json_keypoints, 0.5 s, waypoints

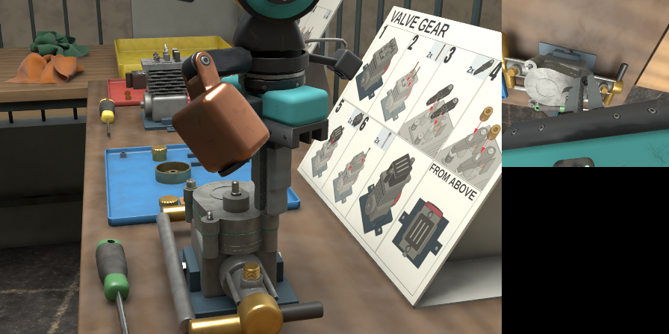R 534 -17 116, 0 0 -100, 46 -89 0, 9. Camera 395 -604 373, 19 92 -35, 98 -20 0
{"arm": {"points": [533.3, -17.0, 236.2, 527.1, -4.1, 116.2, 540.6, -29.9, 116.3]}}

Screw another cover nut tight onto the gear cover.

{"arm": {"points": [532.7, -17.1, 236.3, 517.2, -1.7, 116.3, 548.9, -32.2, 116.3]}}
